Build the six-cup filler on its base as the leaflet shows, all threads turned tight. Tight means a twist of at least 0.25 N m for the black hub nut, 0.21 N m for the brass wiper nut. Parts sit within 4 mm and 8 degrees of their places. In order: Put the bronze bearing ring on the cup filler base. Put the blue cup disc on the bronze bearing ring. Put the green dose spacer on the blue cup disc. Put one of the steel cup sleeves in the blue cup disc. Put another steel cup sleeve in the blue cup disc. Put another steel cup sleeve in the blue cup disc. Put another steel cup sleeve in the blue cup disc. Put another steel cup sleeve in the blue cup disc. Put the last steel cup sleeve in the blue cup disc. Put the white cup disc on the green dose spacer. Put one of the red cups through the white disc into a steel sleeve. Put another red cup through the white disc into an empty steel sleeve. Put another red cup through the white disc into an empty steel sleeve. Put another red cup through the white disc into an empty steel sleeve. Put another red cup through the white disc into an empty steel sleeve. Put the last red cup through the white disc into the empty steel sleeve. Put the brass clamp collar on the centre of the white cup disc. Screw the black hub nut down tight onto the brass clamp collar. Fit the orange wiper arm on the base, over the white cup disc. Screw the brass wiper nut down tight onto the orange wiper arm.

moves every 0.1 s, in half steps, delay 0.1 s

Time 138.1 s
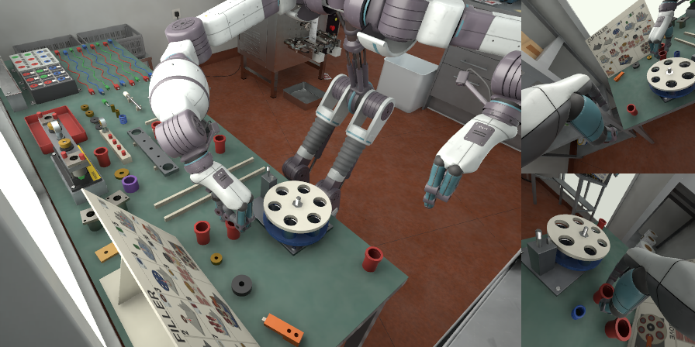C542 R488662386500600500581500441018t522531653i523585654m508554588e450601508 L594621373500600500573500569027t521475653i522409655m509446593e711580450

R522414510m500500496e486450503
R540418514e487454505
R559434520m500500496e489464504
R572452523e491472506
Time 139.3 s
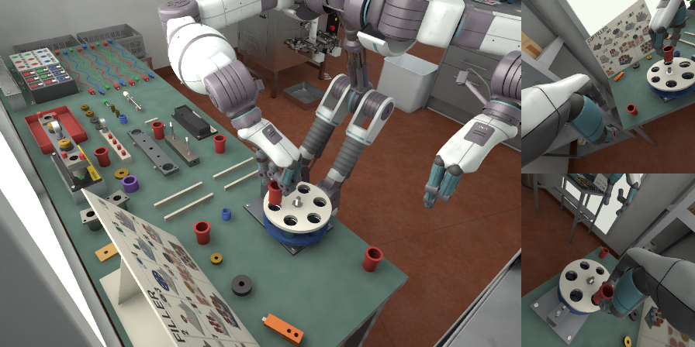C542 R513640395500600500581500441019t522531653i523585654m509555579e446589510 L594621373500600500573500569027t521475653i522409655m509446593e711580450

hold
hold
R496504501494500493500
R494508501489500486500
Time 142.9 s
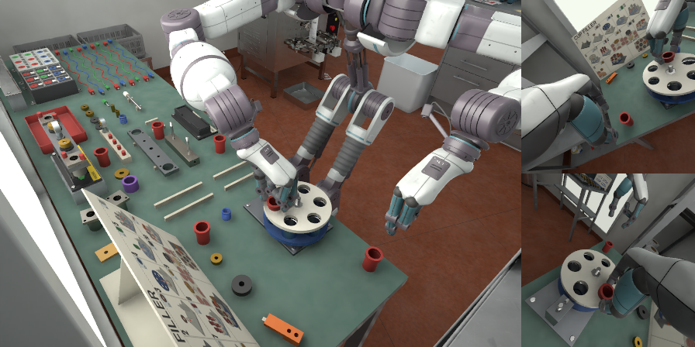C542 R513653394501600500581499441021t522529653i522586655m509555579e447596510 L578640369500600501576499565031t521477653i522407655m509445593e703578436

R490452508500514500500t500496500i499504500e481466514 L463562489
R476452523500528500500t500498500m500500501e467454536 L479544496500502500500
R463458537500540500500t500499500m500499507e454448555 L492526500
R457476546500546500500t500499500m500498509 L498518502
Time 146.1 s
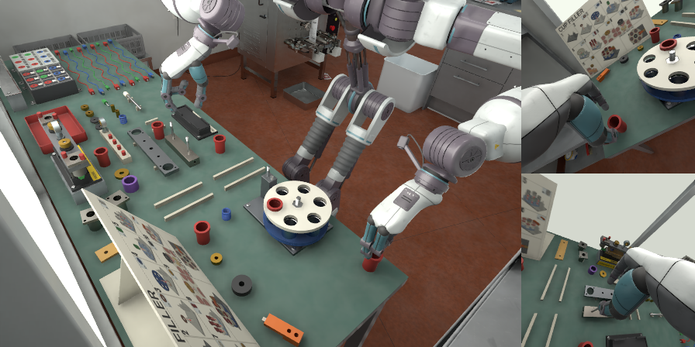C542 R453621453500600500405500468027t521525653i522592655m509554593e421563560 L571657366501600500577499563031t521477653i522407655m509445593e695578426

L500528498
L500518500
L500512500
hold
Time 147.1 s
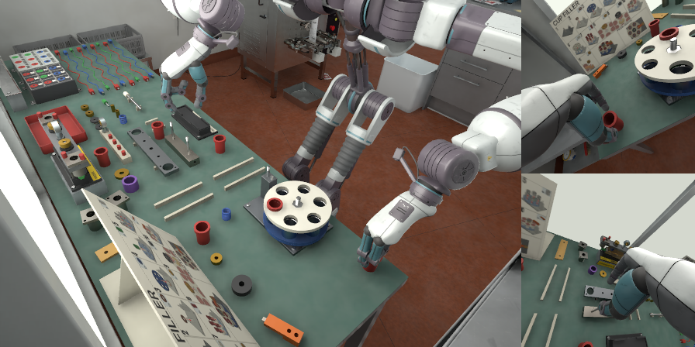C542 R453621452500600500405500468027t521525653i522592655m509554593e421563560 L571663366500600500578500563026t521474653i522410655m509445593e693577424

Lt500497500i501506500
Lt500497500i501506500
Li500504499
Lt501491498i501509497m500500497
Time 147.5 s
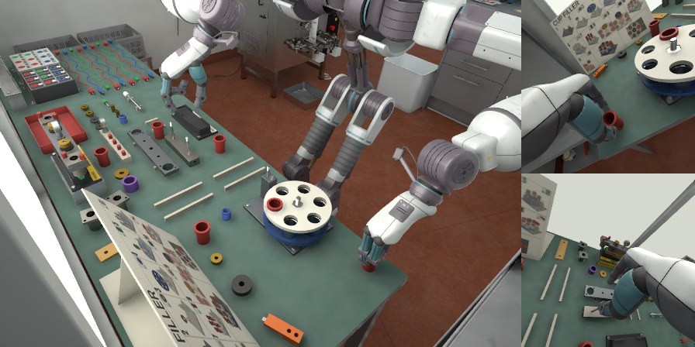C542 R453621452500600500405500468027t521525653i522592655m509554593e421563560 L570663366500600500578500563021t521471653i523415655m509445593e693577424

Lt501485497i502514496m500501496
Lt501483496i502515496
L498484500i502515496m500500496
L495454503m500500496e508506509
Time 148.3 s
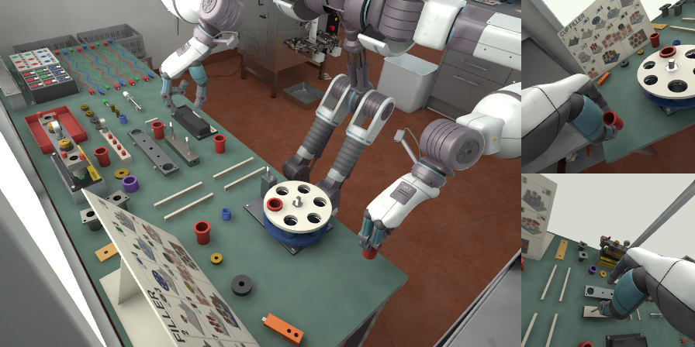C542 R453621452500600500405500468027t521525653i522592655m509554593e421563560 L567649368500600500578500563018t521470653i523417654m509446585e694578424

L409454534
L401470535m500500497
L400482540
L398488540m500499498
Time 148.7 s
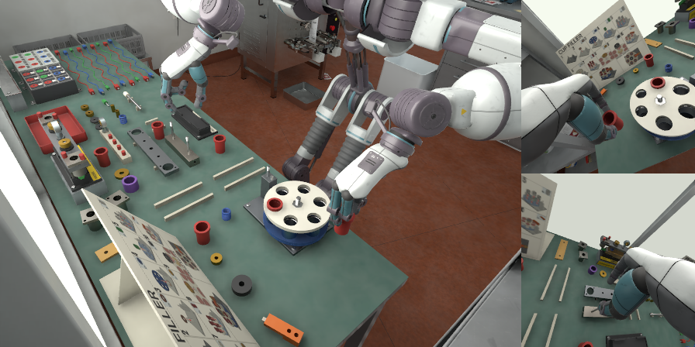C542 R453621452500600500405500468027t521525653i522592655m509554593e421563560 L548638375500600500578500563018t521470653i523416654m509446581e682577412

L406494536
L419500532
L443506522
L468514513e469492480
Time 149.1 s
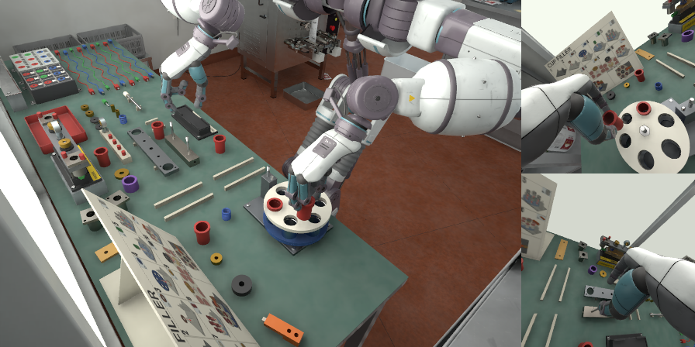C542 R453621452500600500405500468027t521525653i522592655m509554593e421563560 L528637383501600500577500563019t521470653i523416654m509445579e665576400

L489516504e491494494
L498508500
L502508502
L500502500
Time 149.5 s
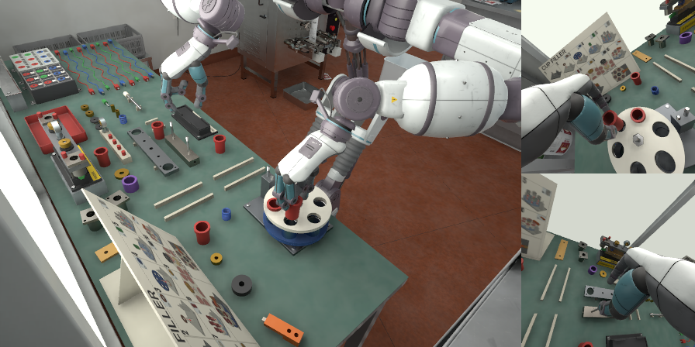C542 R453621452500600500405500468027t521525653i522592655m509554593e421563560 L524639384500600500577500563019t521470653i523416654m509445579e660575397

hold
hold
hold
L495508495510500488500
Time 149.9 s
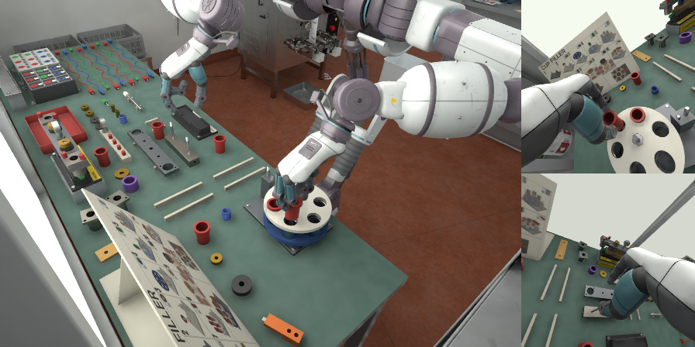C542 R453621452500600500405500468027t521525653i522592655m509554593e421563560 L524640384500600500578500563019t521470653i523416654m509445579e660575397

L488516490520500477500
L484518491516500480500
L491516494508500488500
L495508497
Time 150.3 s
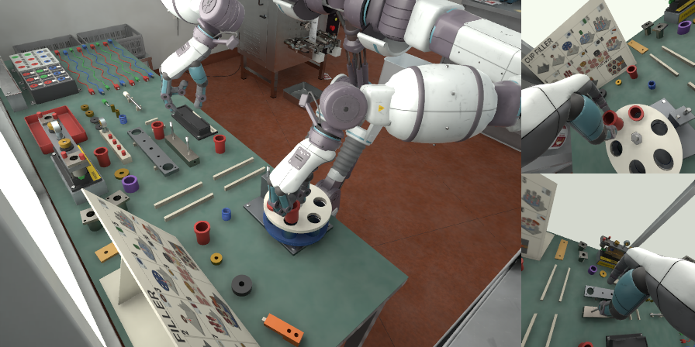C542 R453622452500600500405500468027t521525653i522592655m509554593e421563560 L522643383512599510577484562019t521470653i523416654m509445579e652575394

L498502498497500505500
L507502503487500515500
L514504509482500520500
L512504510485500517500t503484497m500499500
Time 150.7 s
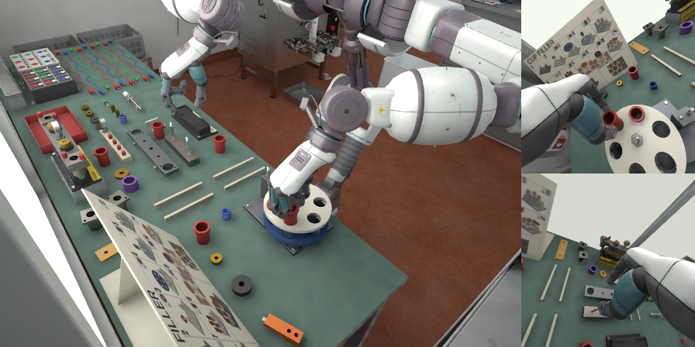C542 R453621452500600500405500468027t521525653i522592655m509554593e421563560 L522644383507600505577492563019t521470653i523416654m509445579e653576394

L508506507494500509500
hold
hold
hold
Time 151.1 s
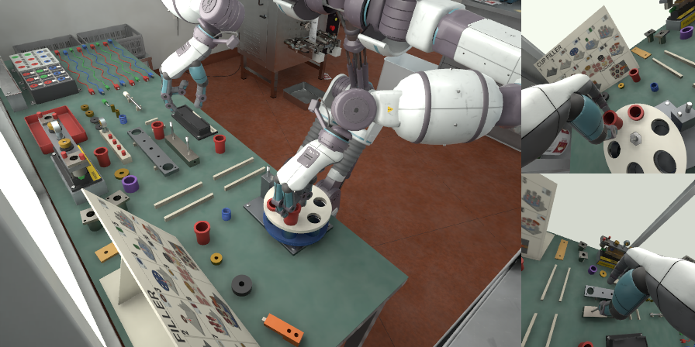C542 R453621452500600500405500468027t521525653i522592655m509554593e421563560 L524645384501600500577500563019t522470653i523416654m509444579e659577397

hold
L500516500
L500532500
L500534500
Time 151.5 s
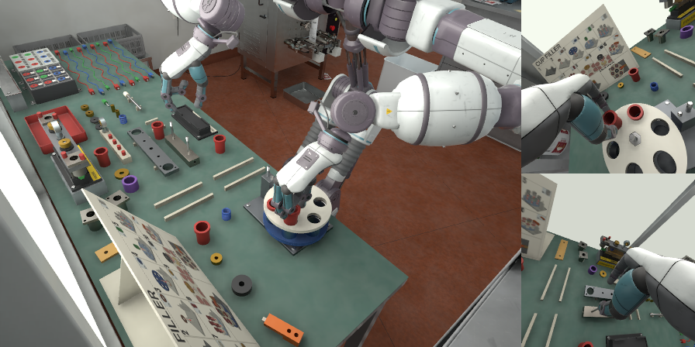C542 R453621452500600500405500468027t521525653i522592655m509554593e421563560 L523647384501600500577499563019t522470653i523416654m509444579e659577397

L500526500
L500516500
L500510500
L500506500
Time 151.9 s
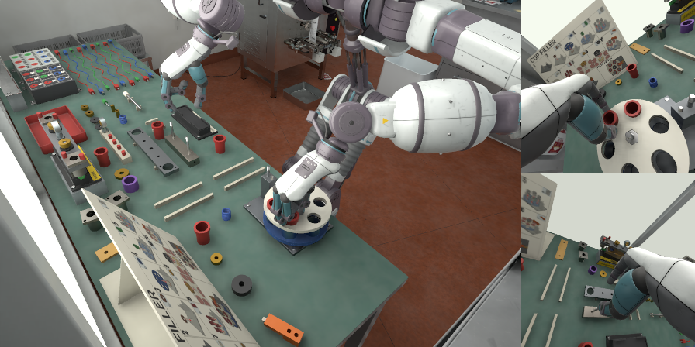C542 R453621452500600500405500468027t521525653i522592655m509554593e421563560 L523652384501600500577499563019t522470653i523416654m509444579e658578396

hold
hold
hold
Lt501492499i501508499
L500498500t500499500i500501500
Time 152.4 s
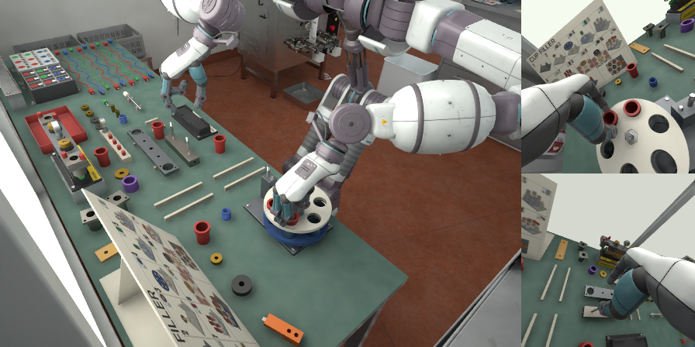C542 R453621452500600500405500468027t521525653i522592655m509554593e421563560 L523653384501600500577499563019t522470653i523416654m509444579e658578396

Lt500501500i500499500
hold
L500498500t500501500i500499500
L500494500
L492474500500504500500t500504500i499496500
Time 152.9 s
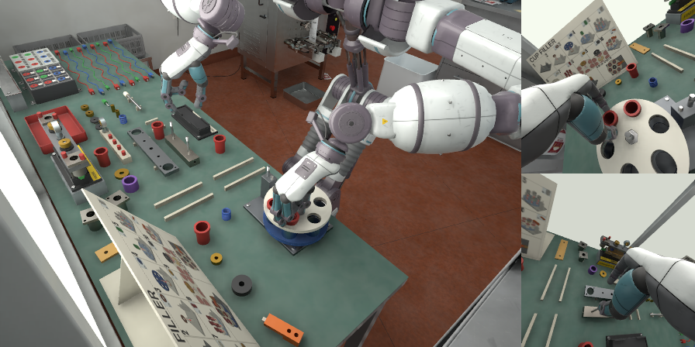C542 R453621452500600500405500468027t521525653i522592655m509554593e421563560 L523652384501600500577499563022t522472653i523414655m509444579e658578396

L477454499500508500500
L443460500500516500500m500501502e452486477
L410478499500522500500t500501500i500498500m500501507e423488465
L391490499500526500500m500502509e408492462
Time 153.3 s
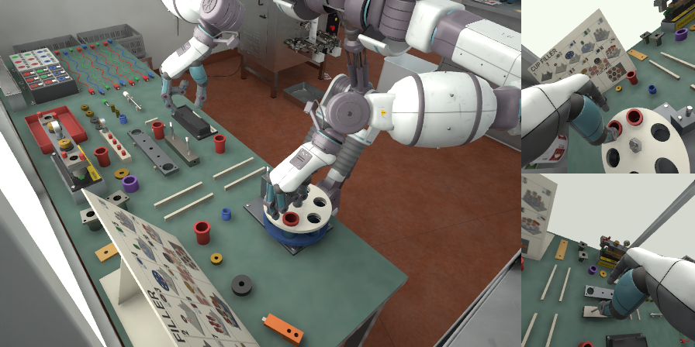C542 R454621452500600500405500468027t521525653i522592655m509554593e421563560 L518645384501600500581499558028t522475653i522411655m509444579e654576394

L391496499500528500500m500501509e405496467
L393500498500528502500i500499500m500500507e404494471
L395502498500528502500m500500503e403494476
L398508499498528502500m500500503e404500482
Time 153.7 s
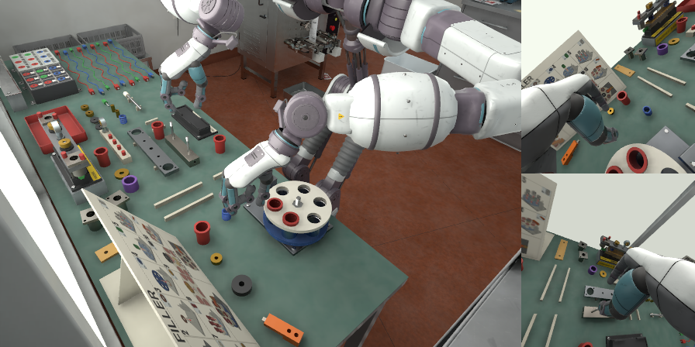C542 R453621452500600500405500468027t521525653i522592655m509554593e421563560 L494644384501600500592499540028t522476653i522409655m509446590e632575387

L400514499498526502500e409504487
L420530499500522502500
L445540499500518502500
L473534498498512502500
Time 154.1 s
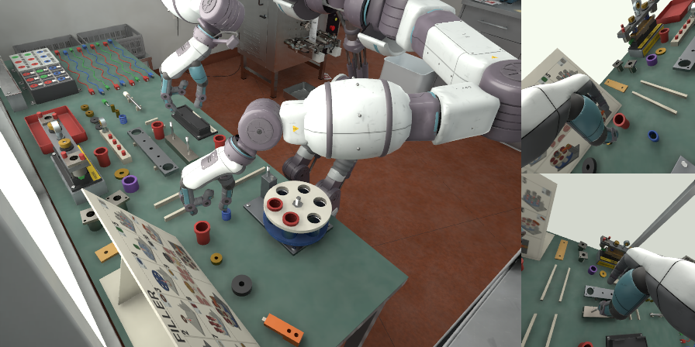C542 R453621452500600500405500468027t521525653i522592655m509554593e421563560 L473647384501600500598499522028t522476653i522409655m509446593e612575383

L492524500498506502500
L500516502
L502510502
L500504500500500500500
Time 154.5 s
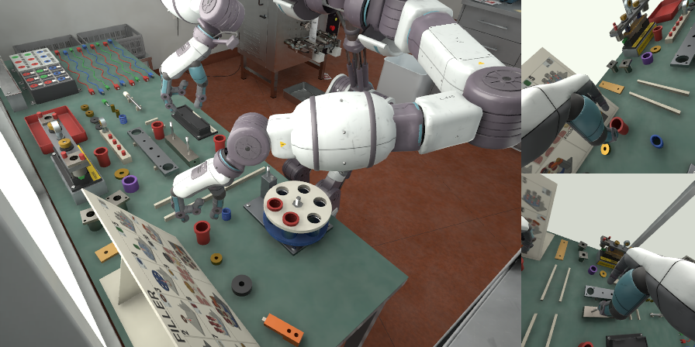C542 R453621452500600500405500468027t521525653i522592655m509554593e421563560 L470653383500600500599500516028t522476653i522409655m509446593e608578383

hold
hold
L502500500
hold
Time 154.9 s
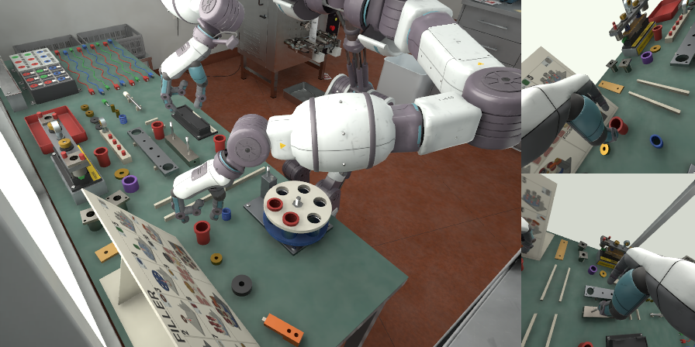C542 R453621452500600500405500468027t521525653i522592655m509554593e421563560 L469654383500600500599500516028t522476653i522409655m509446593e608578383

hold
L500524498t500502500i500498500
L500544498
L502544498e494510499
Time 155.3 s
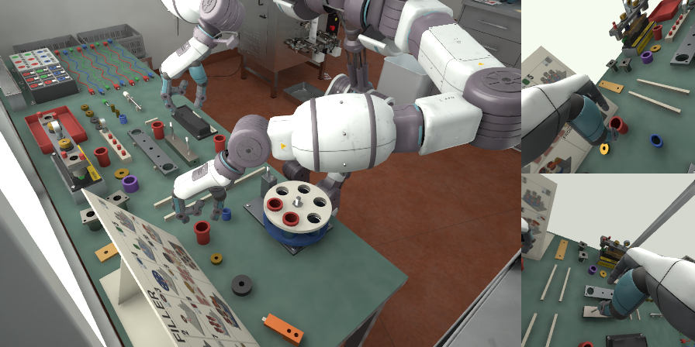C542 R453621452500600500405500468027t521525653i522592655m509554593e421563560 L470655383500600500599500516028t522476653i522408655m509446593e608579383

L500528498
L500516500
L500510502
hold
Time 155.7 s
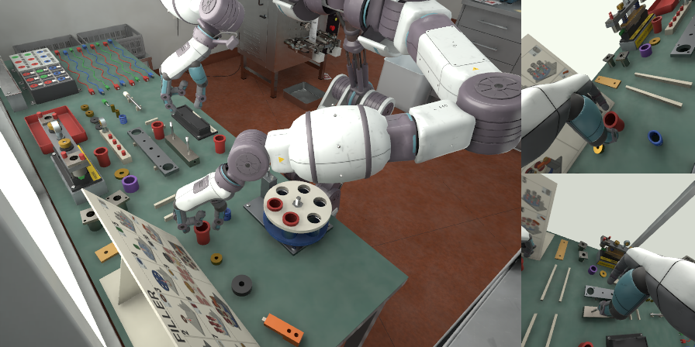C542 R453621452500600500405500468027t521525653i522592655m509554593e421563560 L470663383500600500599500516031t522477653i522407655m509446593e607581383

L500502500
hold
hold
Lt500497500i500502500
Lt500494500i500506500
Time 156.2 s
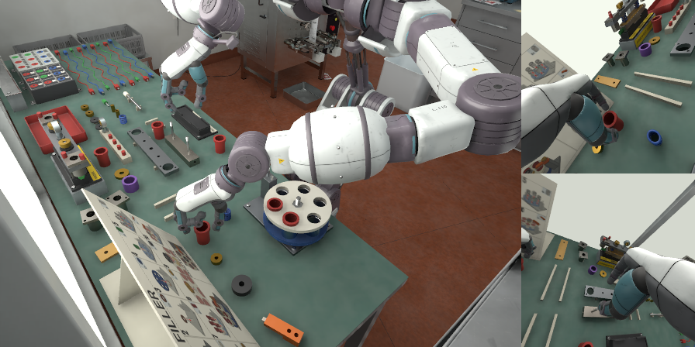C542 R453621452500600500405500468027t521525653i522592655m509554593e421563560 L470663383500600500599500516030t522477653i522407655m509446593e607581383

hold
Lt500495500i501506500
Lt500496500i501506500
Lt500496500i501506500
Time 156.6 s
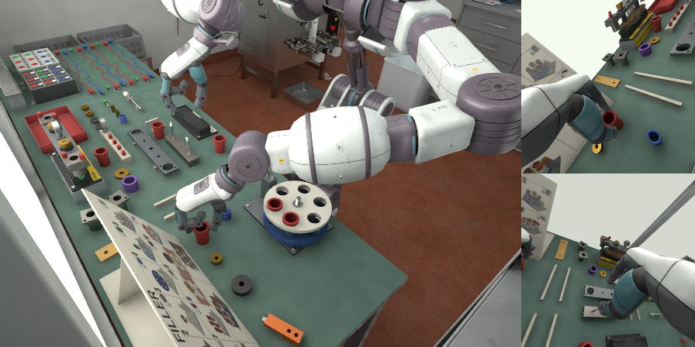C542 R453621452500600500405500468027t521525653i522592655m509554593e421563560 L470663383500600500599500516021t522471653i523413655m509446593e607581383

Lt499500500i500502500
Lt500494498i500506498m500500498
Lt501487497i502512497m500501496
Lt502483496i502516496
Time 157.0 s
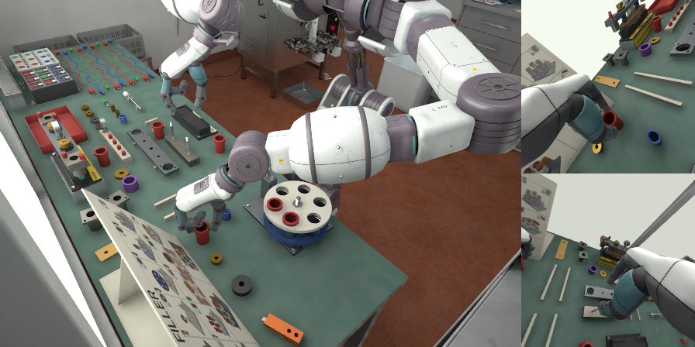C542 R453621452500600500405500468027t521525653i522592655m509554593e421563560 L470663383500600500599500516019t521471653i523416655m509446592e607581383

L500496500500502500500m500500496
L504470501500508500500t501484496i502516496m500500496
L509440504500516500500m500500496
L522418510500522500500m500500496
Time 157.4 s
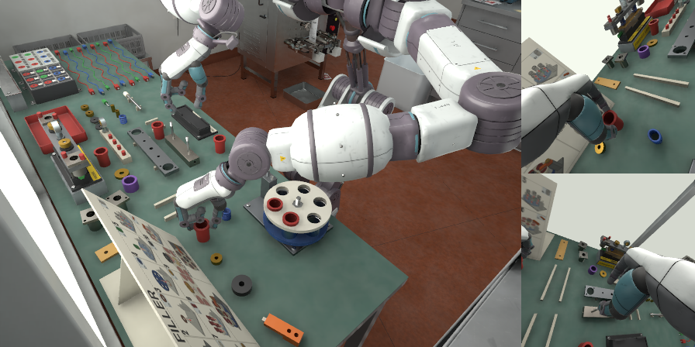C542 R453621452500600500405500468027t521525653i522592655m509554593e421563560 L470659383500600500599500512018t521469653i523416655m509446587e608581383

L539412518502526500500e544468503
L558420524502528500500t502484497m500500496
L575436533502528500500
L588458539502528498500m500499497
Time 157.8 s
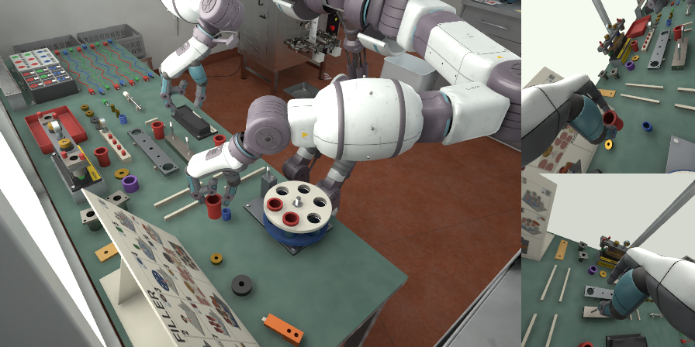C542 R453621452500600500405500468027t521525653i522592655m509554593e421563560 L480641388499600499600500492018t521469653i523416655m509446582e617575384

L592472540502528498500
L597484543502528500500e586498521
L599494542502528500500m500499498e583498523
L599496542502528498500e581502526
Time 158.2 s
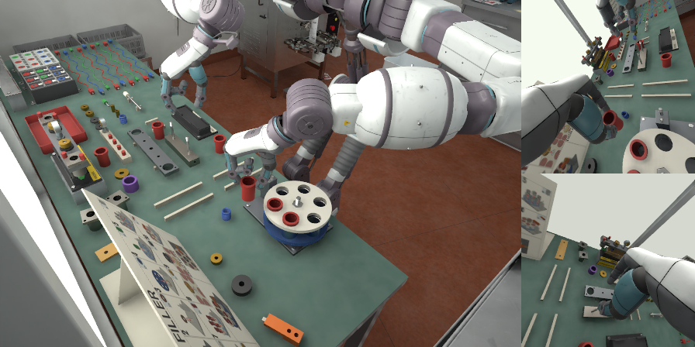C542 R453621452500600500405500468027t521525653i522592655m509554593e421563560 L500636396499600499596501471018t521469653i523416655m509445580e635574387

L599500544502528498500e576504529
L597500543502528498500
L595504541503528497500
L584508537503524497500
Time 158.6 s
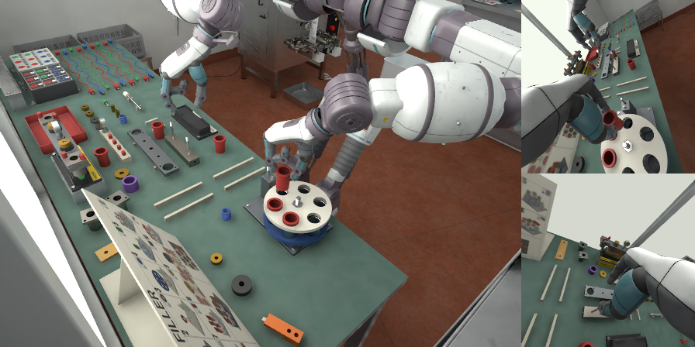C542 R453621452500600500405500468027t521525653i522592655m509554593e421563560 L521635406499600499588500452019t521469653i523416655m509445578e653575394

L567512529502518498500
L541516518502512498500
L521518510502508498500
L507514503
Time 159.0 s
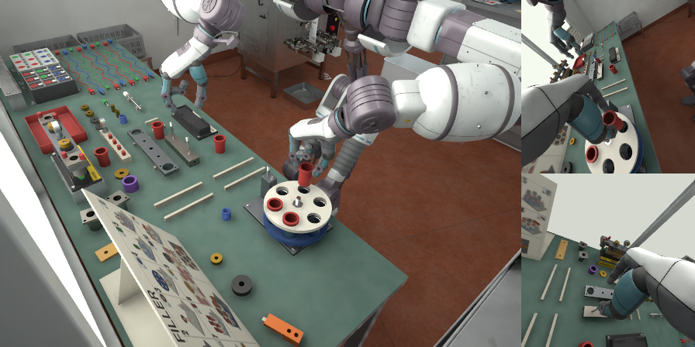C542 R453621452500600500405500468027t521525653i522592655m509554593e421563560 L534638411499600499581500442019t521469653i523416655m509445578e664576400

L500510500
hold
hold
hold
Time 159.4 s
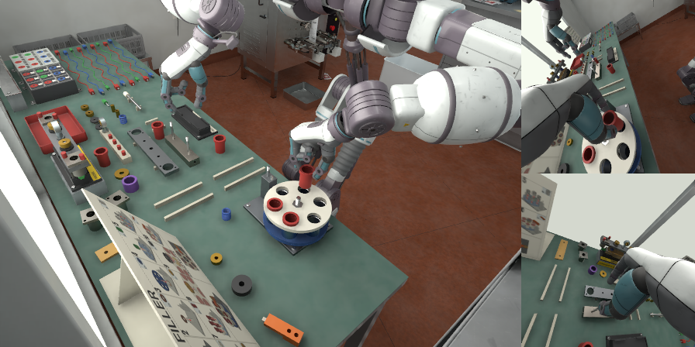C542 R453621452500600500405500468027t521525653i522592655m509554593e421563560 L534640411500600500581500441019t521469653i523416655m509445578e664576400

L495510503491500488500
L489518506483500477500
L487518507486500481500
L489514506492500490500
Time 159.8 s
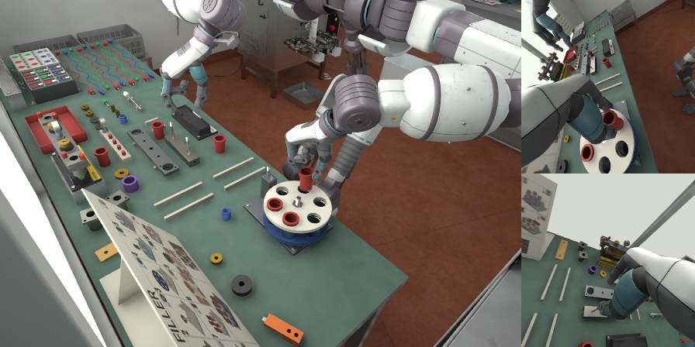C542 R453621452500600500405500468027t521525653i522592655m509554593e421563560 L533642412510599492580487441019t521469653i523416655m509445578e659576397

L495510505
L499504504503500503500
L507502496512500516500
L514504491515500523500
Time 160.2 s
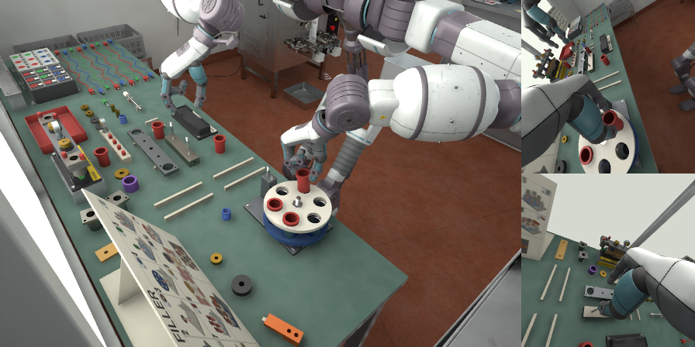C542 R453621452500600500405500468027t521525653i522592655m509554593e421563560 L532644413510599492580487441019t521469653i523416655m509445578e656577395

L514506491512500518500
L507506492506500509500
L501504496503500503500
hold
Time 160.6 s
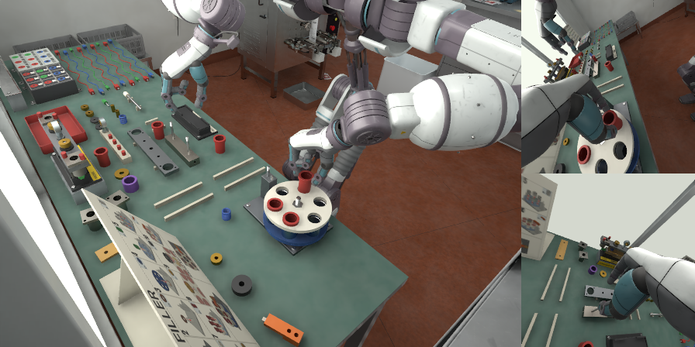C542 R454621452500600500405500468027t521525653i522592655m509554593e421563560 L534645411499600500581500441019t521469653i523416655m509445578e664577399

hold
hold
L500518500
L500534500
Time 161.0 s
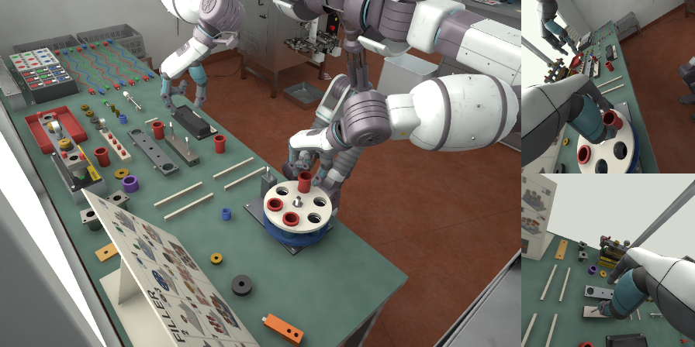C542 R453621452500600500405500468027t521525653i522592655m509554593e421563560 L534645411499600500581501441019t521469653i523416655m509445578e664577400

L500534500
L500524500
L500516500
L500510500
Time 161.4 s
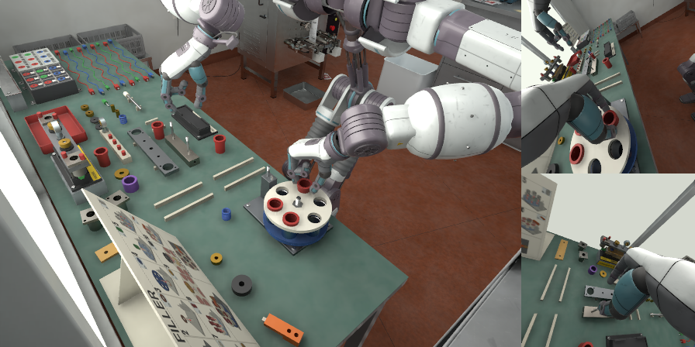C542 R453621452500600500405500468027t521525653i522592655m509554593e421563560 L534652411499600500581500441019t521469653i523416655m509445578e663578399

hold
hold
R514514516500498500500t500497500i500502500 Lt502488497i501512497
R527528531500496500500 L500500500t501496499i501504499
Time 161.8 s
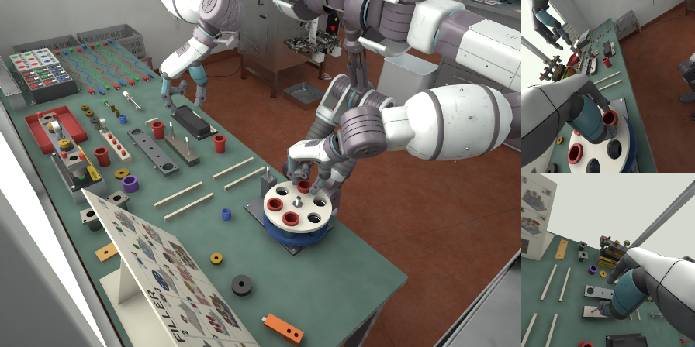C542 R454621453500600500405500468027t521525653i522592655m509554593e421563560 L534653411499600500581501441019t521469653i523416655m509445578e663578399

R535546542500496500500e494522518 Lt500501500i500499500
R539558547500496500500e494526520
R541568549500494500500e494534520 L500500500t500501500i500499500
R541570549500494500500e496536517 L500494500
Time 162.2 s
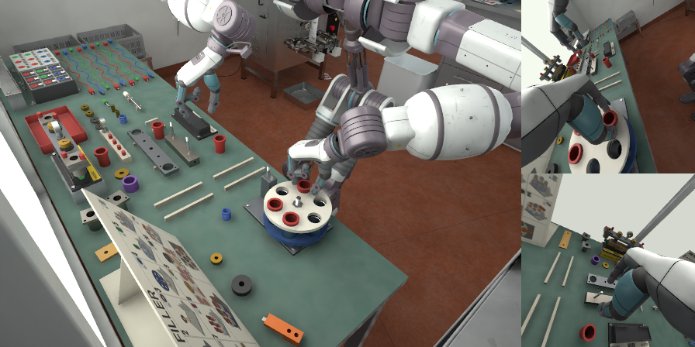C542 R461632462499600499406499465031t521522653i522594655m509554593e420568564 L534652411499600500581501441021t522471653i523414655m509445578e663578399

R539572547502494500500e497540513 L504474499500496500500t500503500i500497500
R535564542502494498500e498538511 L511450494500490500500t500505500i499495500m500501504
R529556533502496498500e498534509 L529452484500478500500t500504500i499495500m500501507
R521546524500496500500e499528506 L545460472500468500500t500502500m500499509
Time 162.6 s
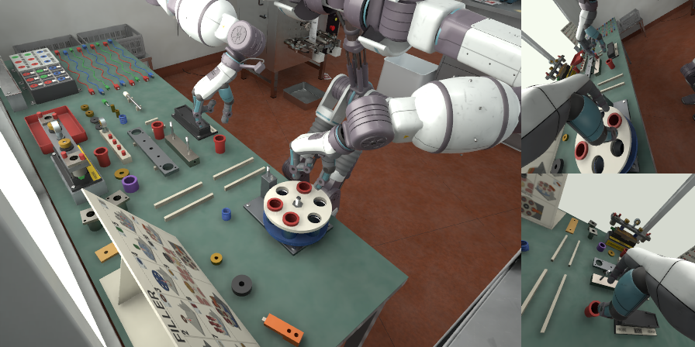C542 R470647471500600500408500461031t521522653i522594655m509554593e419576567 L535646410499600500584500446026t521475653i522410655m509445580e666577400

R511530512 L554468466500464500500i500499500m500500508
R506524507 L556474466500464500500m500500507
R500512500 L556474466500464500500m500501505e566504551
R500508498 L556474466500464500500
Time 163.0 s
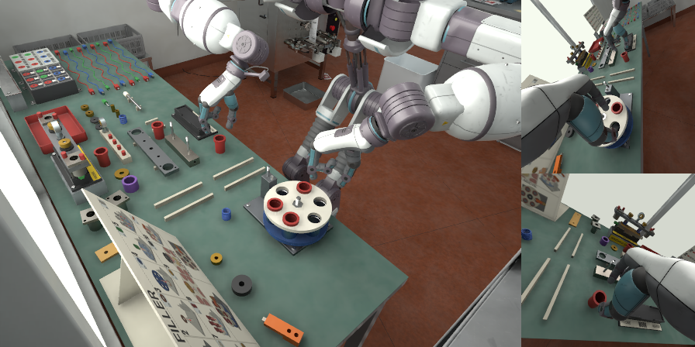C542 R472653474500600500409500459031t521522653i522594655m509554593e419581568 L547639403499600499595501470028t521476653i522408655m509446591e680576410

R500504500 L556474466500464500500
L556476466500464498500
L556476466500464498500
L556476466500464500500e546504554
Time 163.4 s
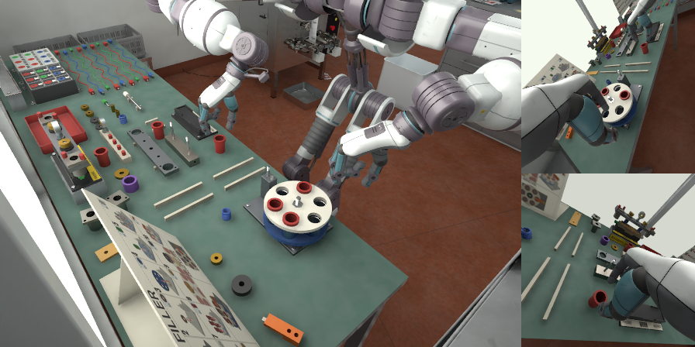C542 R472654474500600500409500459031t521522653i522594655m509554593e419582568 L559634395500600500600500497028t521476653i522408655m509446592e692576422

L556476466500464500500e539506551
L556476466500464500500e537500549
L556476466500464500500e532500546
L556476466500464498500e530500543
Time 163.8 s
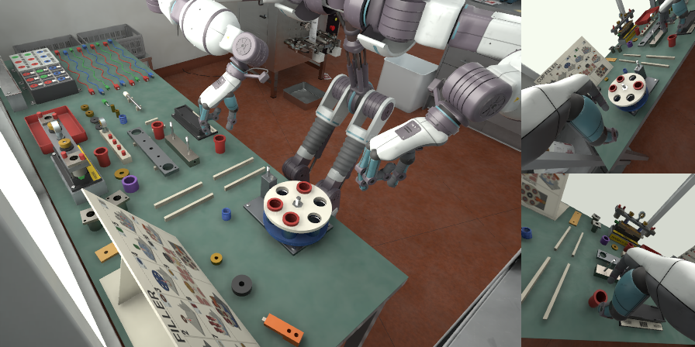C542 R472654474500600500409500459031t521522653i522594655m509554593e419582568 L571628388499600500597501524028t521476653i522408655m509446592e701577434

L556480466500464498500e525500540
L556480466500464500500e523500540
L556478466498464500500e520498539
L556482466500464498500e522498536
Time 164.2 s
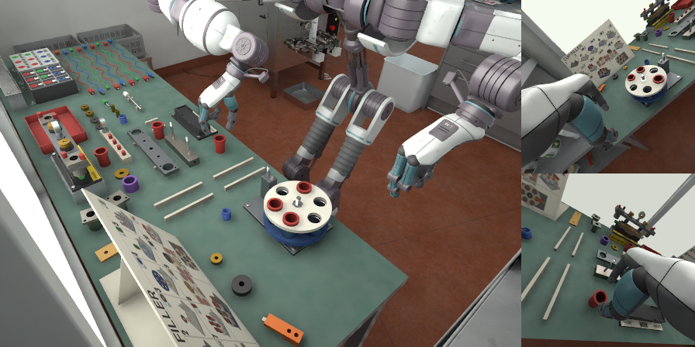C542 R472654474500600500409500459031t521522653i522594655m509554593e419582568 L583624380499600500587500550028t521476653i522408655m509446592e707577443

L553488468500468498500e514498528
L545496472500472498500
L527498482498482500500
hold
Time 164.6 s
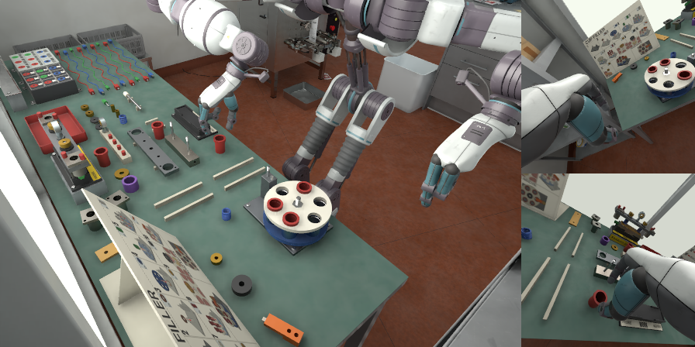C542 R472654474500600500409500459031t521522653i522594655m509554593e419581568 L594621374500600500573500568028t521476653i522408655m509446592e711576450

hold
hold
R500522502
R501540506
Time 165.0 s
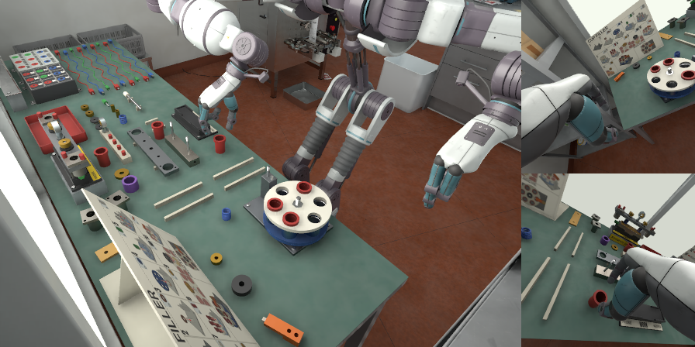C542 R472655474500600500409500459031t521522653i522594655m509554593e419582568 L594621373500600500572500569028t521476653i522408655m509446592e711576451

R501540506e502520500
R500528502e502510498
R502520500
R502514500
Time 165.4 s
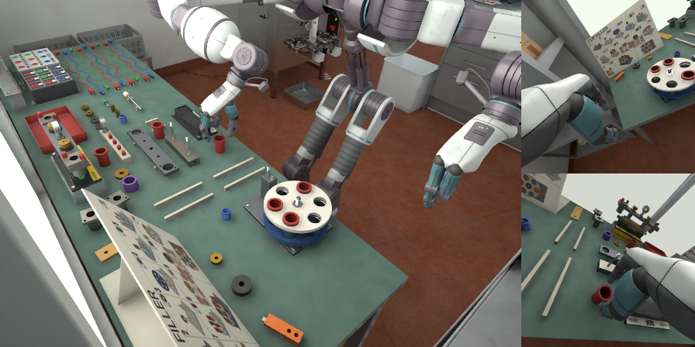C542 R472662475500600500409500459031t521522653i522594655m509554593e419586568 L594621373500600500572500569028t521476653i522408655m509446592e711576451

R500506500
hold
hold
Rt500504500i500497500
Rt500505500i500495500
